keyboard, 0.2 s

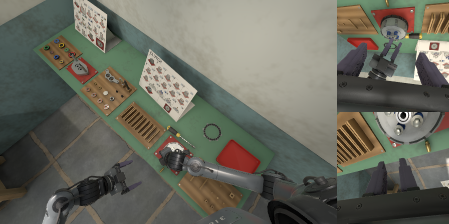R -30 869 80, -32 93 19, 45 33 -83, 26. L -162 761 -9, 58 76 29, -46 1 89, 93. Base. Head -23 69. Camera 1788, 0 93 36, 100 0 0

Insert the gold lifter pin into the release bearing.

R> a2 f25 s34 k3 q8 l10
